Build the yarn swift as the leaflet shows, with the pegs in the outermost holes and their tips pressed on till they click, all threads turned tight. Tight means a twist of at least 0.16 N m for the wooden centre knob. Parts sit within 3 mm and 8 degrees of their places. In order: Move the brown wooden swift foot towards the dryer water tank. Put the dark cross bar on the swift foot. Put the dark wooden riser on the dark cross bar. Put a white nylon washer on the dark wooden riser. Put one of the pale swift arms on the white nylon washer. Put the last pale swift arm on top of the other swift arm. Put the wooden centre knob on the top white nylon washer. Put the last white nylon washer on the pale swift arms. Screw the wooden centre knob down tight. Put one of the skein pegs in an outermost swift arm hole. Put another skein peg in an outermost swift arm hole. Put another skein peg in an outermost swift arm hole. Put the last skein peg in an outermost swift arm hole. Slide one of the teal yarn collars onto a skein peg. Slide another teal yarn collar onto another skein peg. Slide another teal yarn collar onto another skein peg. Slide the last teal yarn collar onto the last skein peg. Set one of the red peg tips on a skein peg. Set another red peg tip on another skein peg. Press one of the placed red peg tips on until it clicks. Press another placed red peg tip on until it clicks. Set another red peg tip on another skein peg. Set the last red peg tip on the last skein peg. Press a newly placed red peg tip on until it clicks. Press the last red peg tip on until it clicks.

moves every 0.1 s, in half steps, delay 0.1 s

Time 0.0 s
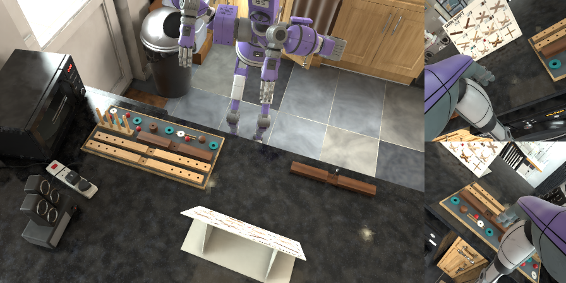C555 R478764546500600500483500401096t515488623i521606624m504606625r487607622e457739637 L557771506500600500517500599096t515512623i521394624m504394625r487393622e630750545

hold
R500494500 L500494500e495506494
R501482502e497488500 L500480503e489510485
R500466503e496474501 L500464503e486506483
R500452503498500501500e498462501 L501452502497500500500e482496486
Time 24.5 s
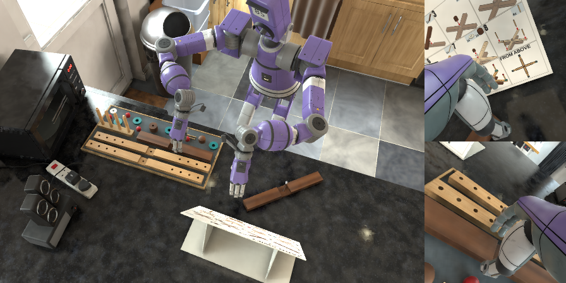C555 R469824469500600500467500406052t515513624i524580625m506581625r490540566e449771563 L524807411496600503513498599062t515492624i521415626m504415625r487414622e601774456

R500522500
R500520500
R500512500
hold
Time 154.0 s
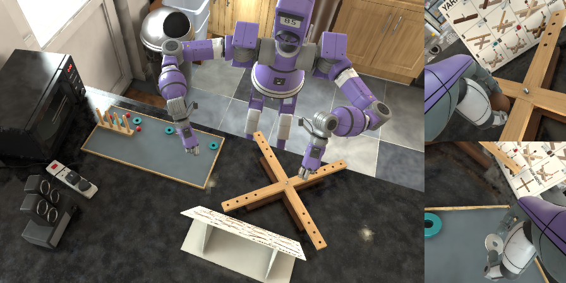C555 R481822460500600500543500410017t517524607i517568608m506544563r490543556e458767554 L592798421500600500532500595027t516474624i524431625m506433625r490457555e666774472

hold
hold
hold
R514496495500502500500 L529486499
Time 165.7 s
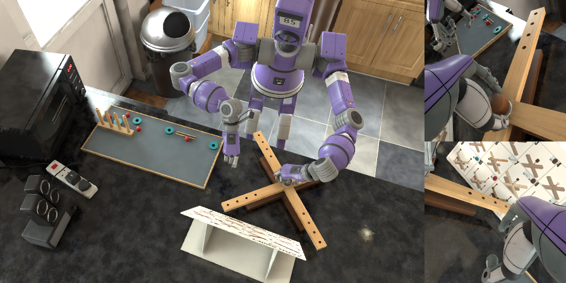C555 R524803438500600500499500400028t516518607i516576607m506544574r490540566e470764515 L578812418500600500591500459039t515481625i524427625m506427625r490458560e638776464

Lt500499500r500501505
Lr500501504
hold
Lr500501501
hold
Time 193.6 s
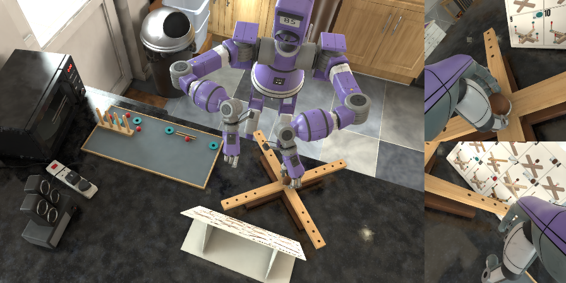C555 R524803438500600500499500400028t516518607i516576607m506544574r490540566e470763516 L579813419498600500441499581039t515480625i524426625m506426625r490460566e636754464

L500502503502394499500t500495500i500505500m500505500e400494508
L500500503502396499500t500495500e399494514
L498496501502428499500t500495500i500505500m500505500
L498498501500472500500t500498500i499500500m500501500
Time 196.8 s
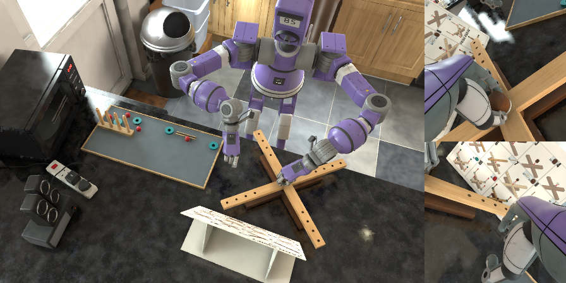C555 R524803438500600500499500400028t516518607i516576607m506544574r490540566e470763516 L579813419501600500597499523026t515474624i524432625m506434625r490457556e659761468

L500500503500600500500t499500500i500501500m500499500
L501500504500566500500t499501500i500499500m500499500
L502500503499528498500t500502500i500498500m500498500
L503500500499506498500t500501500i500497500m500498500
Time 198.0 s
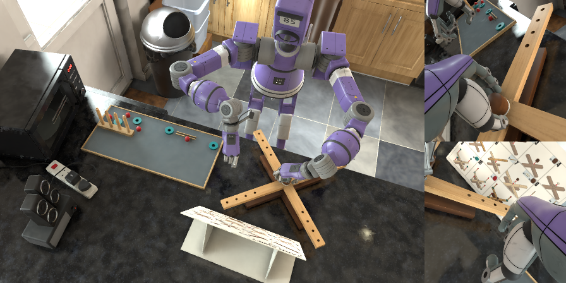C555 R524803438500600500499500400028t516518607i516576607m506544574r490540566e470763516 L579813420502600500596498472039t514480624i524426625m507426625r490460565e647766465

L500498503500408503500e566468524
L498498501500412503500
L497498500500418503500
L500500500500418503500
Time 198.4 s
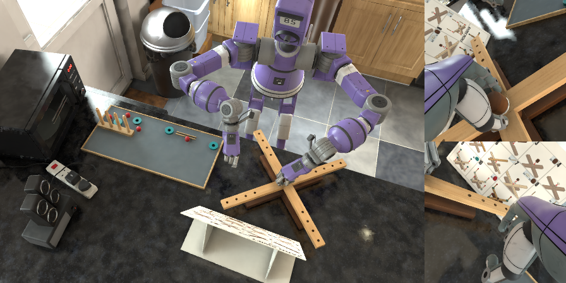C555 R524803438500600500499500400028t516518607i516576607m506544574r490540566e470763516 L579813420502600501591498540039t515480624i524426625m507426625r490460566e661760469

L501500502500412500500
L500500500500410500500
L497498500500406500500
L497500500500398500500
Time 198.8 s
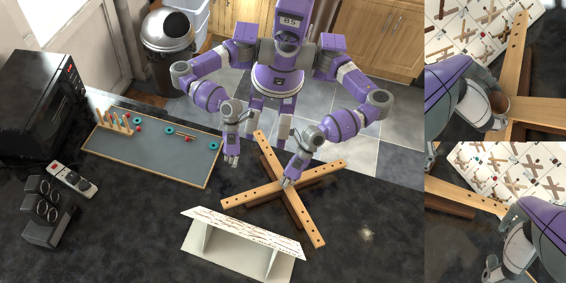C555 R524803438500600500499500400028t516518607i516576607m506544574r490540566e470763516 L579813420500600502548498588039t515480624i524426625m507426625r490460566e660754469

L499500498500394500500
L499500498500394500500e412494480
L500500500500396497500
L500500500500394497500
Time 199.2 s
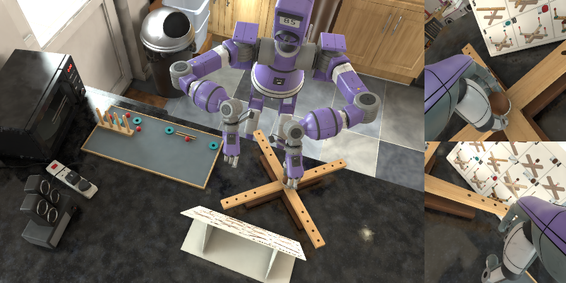C555 R524803438500600500499500400028t516518607i516576607m506544574r490540566e470763516 L579813420498600501473498596039t515480624i524426625m507426625r490460566e645753465

L500502503502394499500e403506496
L500502503502394499500t500497500i500503500m500502500e401498503
L500500503500394497500t500494500i500505500m500505500e401496510
L498500504502402499500i500505500e406498513
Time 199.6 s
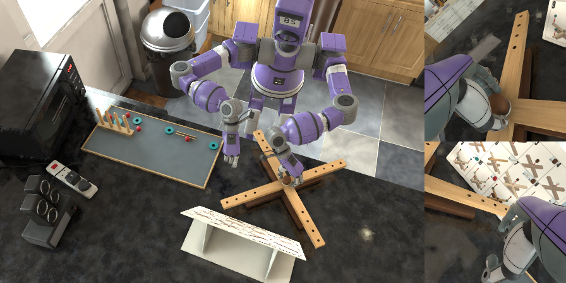C555 R524803438500600500499500400028t516518607i516576607m506544574r490540566e470763516 L579813419498600500412498548038t515480624i524427625m507426625r490460566e625754464

L498496501500438500500t501500500i500505500m500505500
L500498500500478500500t501499500i500501500m500502500
L501502502t502486496i499506498m499505498r500500499
Lt503471491i498512496m499510496r500500497
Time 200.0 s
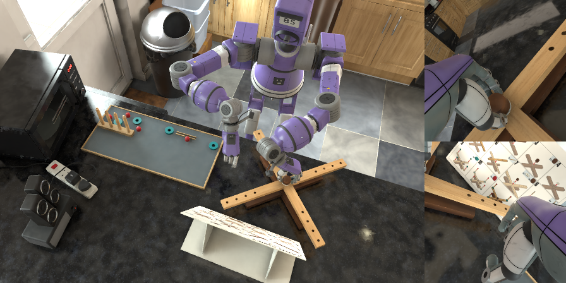C555 R524803438500600500499500400028t516518607i516576607m506544574r490540566e470763516 L579813420499600499400499501031t515478625i524432626m507432625r490460566e612755466

L500500500500506500500t504464486i497517494m499514494
L502500499500540500500t503466487r500500497e529476496
L502500499500580500500i498518494m500513495r500500497
L502500499500600500500t503470489i498518495m500512496
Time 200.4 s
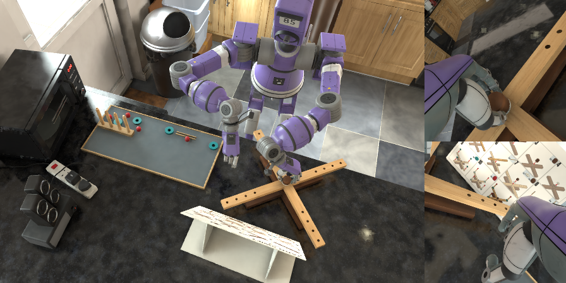C555 R524803438500600500499500400028t516518607i516576607m506544574r490540566e470763516 L578813420499600500401499513025t515473624i523432625m505434624r490460563e614753465

L500500500500604500500t503472490i499516495m500511496r500499497
L500500500500604500500t502476492i498513497m500509497r500499497e586474502
L500500500500606500500t502480494i499511497m500507497
L500500500501604502500t501483495i499509498m500506498r500499498
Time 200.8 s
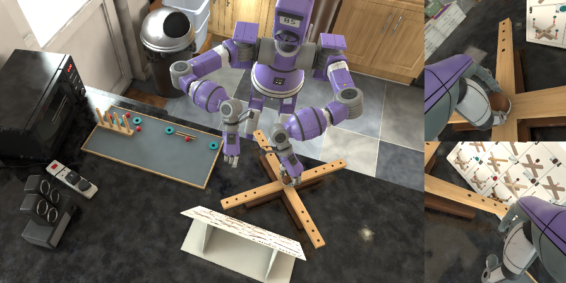C555 R524803438500600500499500400028t516518607i516576607m506544574r490540566e470763516 L579813420499600500439499579025t515474624i524433625m506434624r490459559e632746465

L498500501501604502500t501485496i499509498m500505498r500499498e587498514
L498500501500604500500t501487497
L498500501500602500500t501485496i498510497r500499499
L498500501501592502500t502483496i498512497m500507498r500499499e552514514
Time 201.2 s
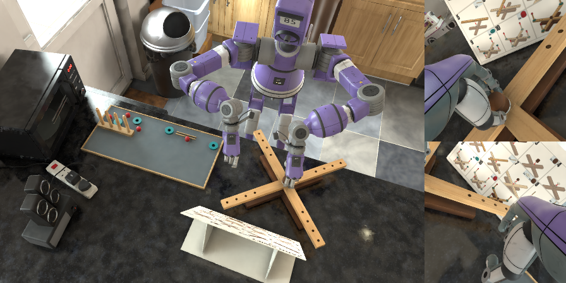C555 R524803438500600500499500400028t516518607i516576607m506544574r490540566e470763516 L579813420500600501514499599026t515474624i524432626m506433624r490458556e652745468

L498500501503582500500t502481495m500508498e537504513
L498500501501576502500t502480494i499513496m500509497
L498500501501574502500t502481494
L498500501503576500500t502482495m500508497e505554494
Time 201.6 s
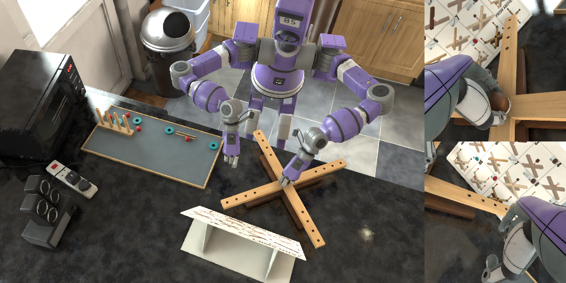C555 R524803438500600500499500400028t516518607i516576607m506544574r490540566e470763516 L579813420501600501571499570026t514473624i524432625m506433625r490457555e660748471

L498500501502580499500i498511497e492578489
L500500503500586500500
L500500503500596500500t498488497i499507498m501505498
L500500500500500500500t497497500i500502500m500501500
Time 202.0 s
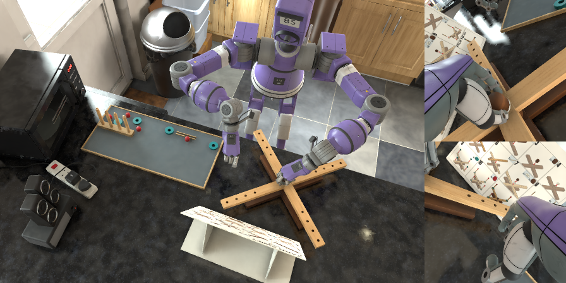C555 R524803438500600500499500400028t516518607i516576607m506544574r490540566e470763516 L579813420501600501598499517025t519473624i524433625m505434624r490457555e658762468

R500498500 L500500500t496501500i501500500m500499500
Lt498500499i500497500m499498500
Lt500501500i500497500
R499502498 Lt500502500i500497500m500499500
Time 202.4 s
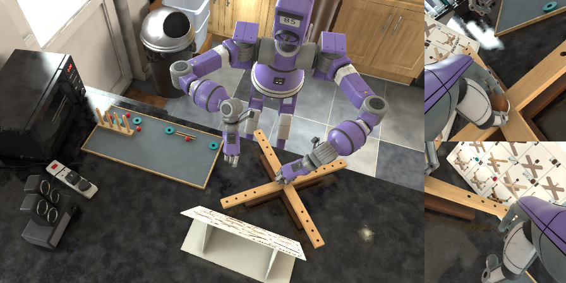C555 R524803438500600500499500400028t516518607i516576607m506544574r490540566e470763516 L578813420501600501598499517029t517475624i525432625m505431625r490457555e658763468

Lt499505500i500496500m501496500r500501503
Lt498500500i499502500m501501501r500503511
L502498499498500501500i499504501m501504501
Lt499499500i499504500m501504500
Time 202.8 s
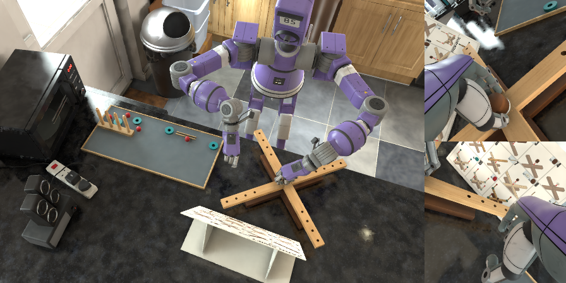C555 R524803438500600500499500400028t516518607i516576607m506544574r490540566e470763515 L578813420501600501598499517035t516479624i524429625m506429625r490459559e658763468

L502502499498500501500i500505500m500505500
L502506499498502501500t500494499i500503499m500503499r500499500
L502504499500508500500t501479494i499510497m499509496r500499498
R500500500 L503504500500516500500t503466488i498516495m499515493r500500497
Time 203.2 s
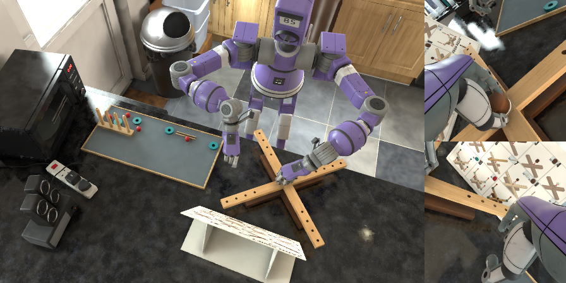C555 R524803438500600500499500400028t516518607i516576607m506544574r490540566e470763515 L578813419500600499599500517029t515477624i524432626m506433626r490460566e659763468

L500502500500520500500t504462484i497520493m499519492r500500497
L500502500500520500500i497521493m500518492r500500497
L498502501500520500500t502463484i497522492r500500497
L500502503500520500500r500500497
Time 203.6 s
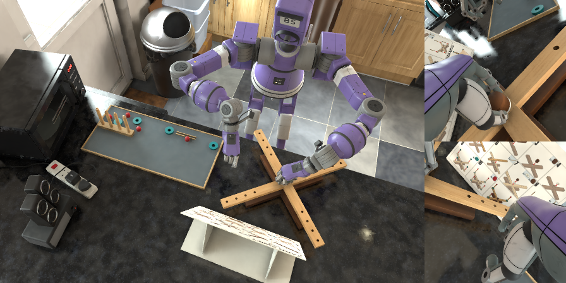C555 R524803438500600500499500400028t516518607i516576607m506544574r490540566e470763516 L579813419500600499600500504025t518473624i524432625m505435625r490460563e657765467

L500502503502520499500t500463484r500499497e485498496
L500502503502520499500
L501500504500522500500t501465485m500515493r500499497
L501500504500522500500i497521493m500514494
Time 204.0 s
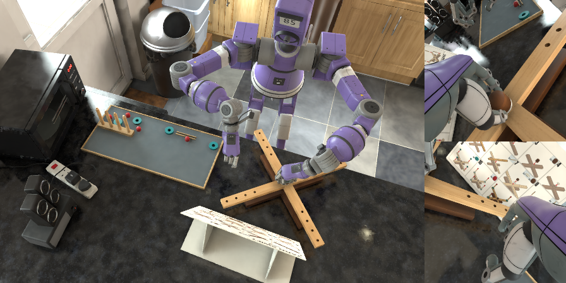C555 R524803438500600500499500400028t516518607i516576607m506544574r490540566e470763515 L578813419500600500599500490024t517473624i524432625m505436624r490459559e653765466

L502500503500520497500t500466486m500513494r500499498
L501500502500520497500t500467487i497520493m500512495r500499498
L501500502500514500500t499468487
Lm500511495r500499499
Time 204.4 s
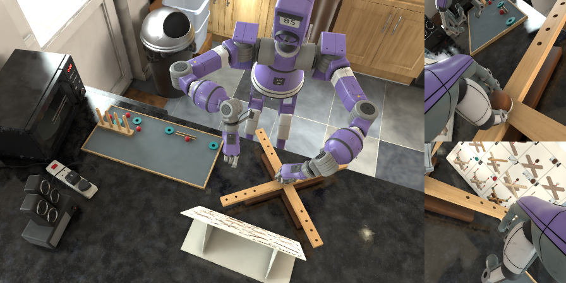C555 R524803438500600500499500400028t516518607i516576607m506544574r490540566e470763516 L578813419500600500597500475024t518473624i524432625m505437624r490458556e649766465

Lt498469488
hold
Lt497476492i498515496m500508497
Lt499492498i499505499m500503499
Lt500501500i500499500m500499500
Lt500501500m500499500
Lt500502500i500499500m500498500
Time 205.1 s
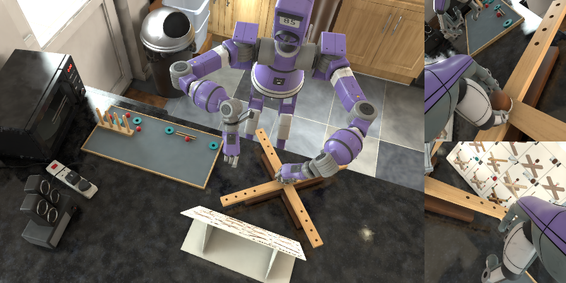C555 R524803438500600500499500400028t516518607i516576607m506544574r490540566e470763516 L578813419499600500596500473026t518474624i523430626m505436625r490457555e648766465

Lt500502500i500498500m500498500
Lt499506500i500495500m500494500r500501502
Lt498508500i500491499m501489500r500502506
L500500500t498506500i500494499r500503506
Lt498503500i500499500m501495500r500502507
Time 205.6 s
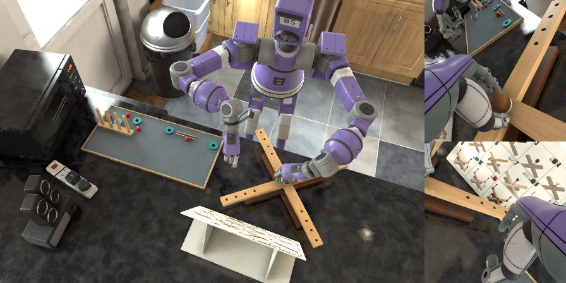C555 R524803438500600500499500400028t516518607i516576607m506544574r490540566e470763515 L579813419500600500596500473038t517480624i524425626m505429625r490458558e648766465

Lr500501505
hold
Lr500500502
hold
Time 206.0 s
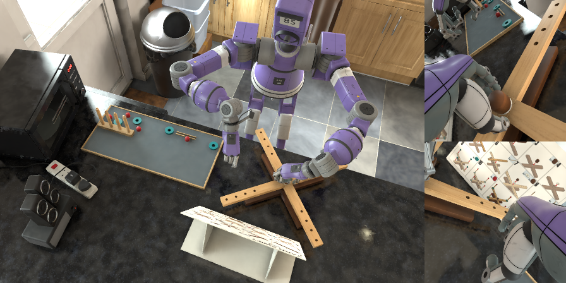C555 R524803438500600500499500400028t516518607i516576607m506544574r490540566e470763516 L579813419500600500596500473044t515483624i524423626m506424625r490460565e648766465

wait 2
L500498500
L500482500
L500462500
L500454500
L500458500500494500500
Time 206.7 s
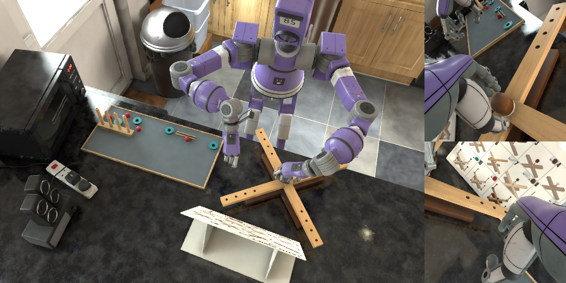C555 R524803438500600500499500400028t516518607i516576607m506544574r490540566e470763516 L579809419500600500596500473044t515483624i524423626m506424625r490460566e648764465

L500476500502458499500e538474512
L500492500499422498500
L501498502500408500500
L501500502500410503500
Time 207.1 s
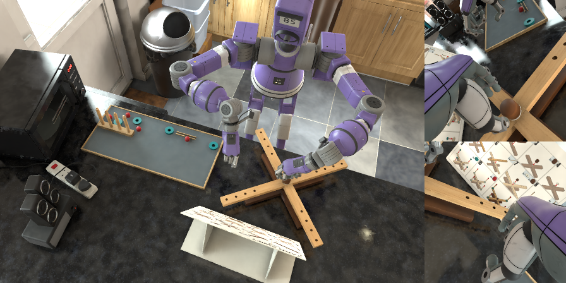C555 R524803438500600500499500400028t516518607i516576607m506544574r490540566e470763516 L579803419501600499600499503044t515483624i524423626m506424625r490460566e656759467

L500498500500414503500e530452518
L498500501501414502500
L498500501500410500500e494474502
L498500501500408500500
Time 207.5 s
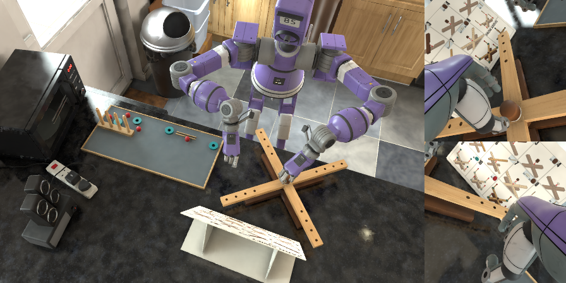C555 R524803438500600500499500400028t516518607i516576607m506544574r490540566e470763516 L579803419501600500576499565044t515483624i524423626m506424625r490460566e662750471

L499500498498424501500
L499500498498462501500
hold
hold
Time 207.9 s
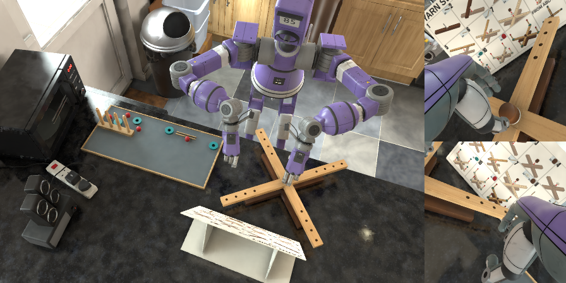C555 R524803438500600500499500400028t516518607i516576607m506544574r490540566e470763516 L579803419500600500535500594044t515483624i524423626m506424625r490460566e658748470

hold
hold
hold
L498500501
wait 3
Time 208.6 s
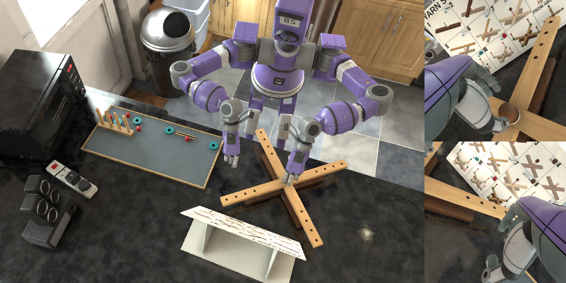C555 R524803438500600500499500400028t516518607i516576607m506544574r490540566e470763516 L578803420500600500535500594044t515483624i524423626m506424625r490460566e658748470

R497494490 L525480507
R498488477 L550462511
R498478460 L561454513
R495470445 L559454514
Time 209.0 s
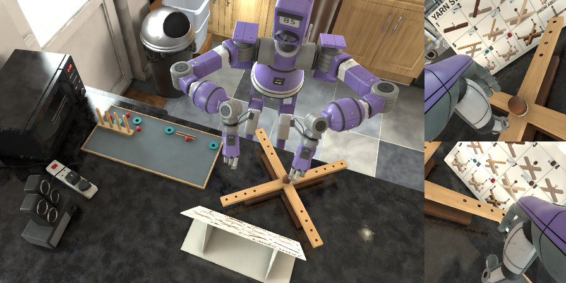C555 R523801434500600500499500400028t516518607i516576607m506544574r490540566e471763514 L585798421500600500535500594044t515483624i524423626m506424625r490460566e663746472

R489466434 L557452513
R488464432 L554460513
R490464435 L533474508
R492468441498498501500
